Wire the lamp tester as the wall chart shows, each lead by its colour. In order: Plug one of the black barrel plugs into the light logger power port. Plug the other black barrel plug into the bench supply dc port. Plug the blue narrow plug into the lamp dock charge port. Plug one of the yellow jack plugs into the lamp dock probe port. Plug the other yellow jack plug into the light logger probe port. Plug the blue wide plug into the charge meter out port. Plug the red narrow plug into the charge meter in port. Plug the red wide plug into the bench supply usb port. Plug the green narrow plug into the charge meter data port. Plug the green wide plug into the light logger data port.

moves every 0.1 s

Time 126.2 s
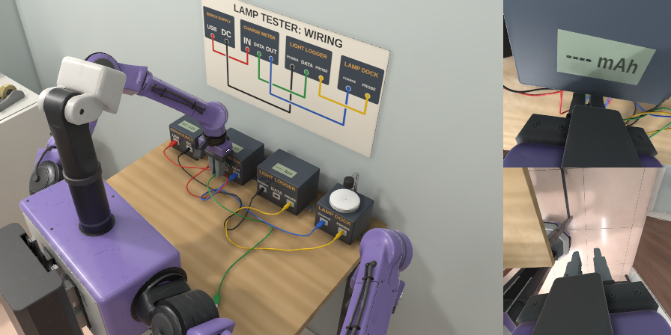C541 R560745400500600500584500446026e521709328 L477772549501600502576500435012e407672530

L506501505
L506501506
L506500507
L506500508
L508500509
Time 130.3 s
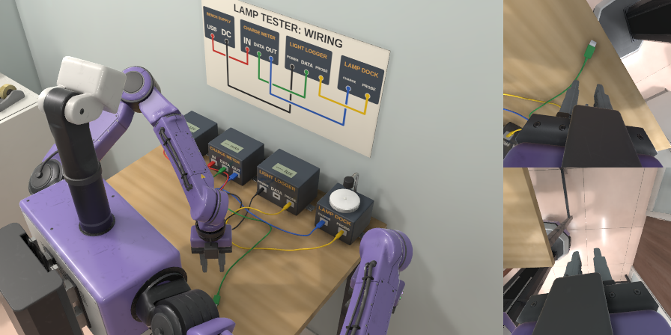C541 R560745400500600500584500446026e521709328 L476765450500600501400500504031e436674513

L502502467499517500500
L500501482
hold
hold
L500500501
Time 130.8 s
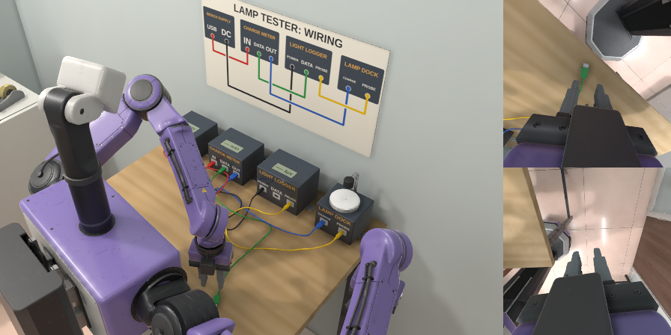C541 R560745400500600500584500446026e521709328 L476766441500600500402500519031e441675508

hold
hold
L503510499500501500500
L505521499500502499500
L505529498e513517496
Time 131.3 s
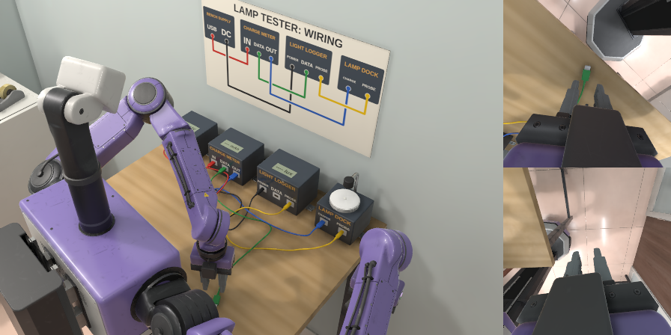C541 R560745400500600500584500446026e521709328 L478771441500600500402500520031e442677508

L504529499500502500500
L503524499
L501519500
L500511500
hold
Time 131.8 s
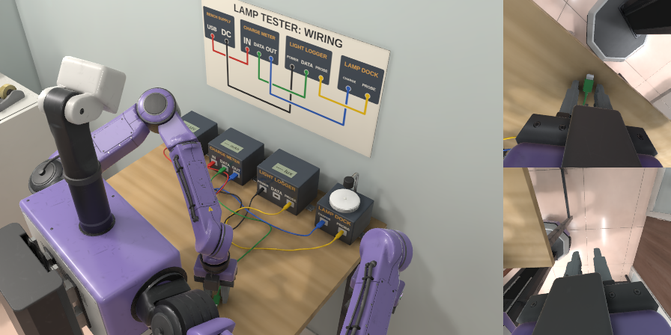C541 R560745400500600500584500446026e521709328 L479780440500600500402500521031e446683506

hold
L500500500500500500484
hold
hold
hold
hold
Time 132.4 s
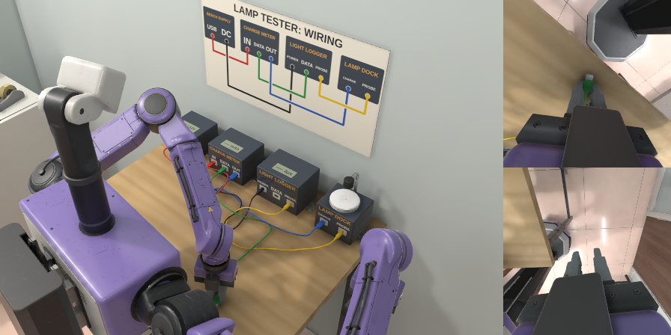C541 R560745400500600500584500446026e521709328 L479780440500600500402500521016e446683506

L500503500
L500506500
L500506500
L500505500500500500492
L500502500500500500492
